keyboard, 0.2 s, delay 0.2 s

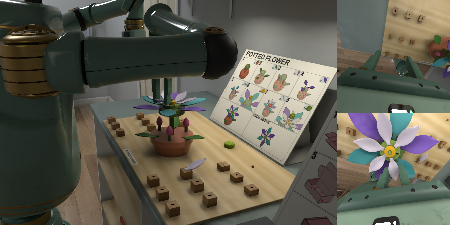R -21 254 857, 0 100 -4, 81 -2 -58, 26. L -117 204 1140, 1 100 1, 38 1 -93, 70. Base. Camera 434, 0 32 95, 100 1 0

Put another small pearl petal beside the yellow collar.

R> a1 f4 s1 x9
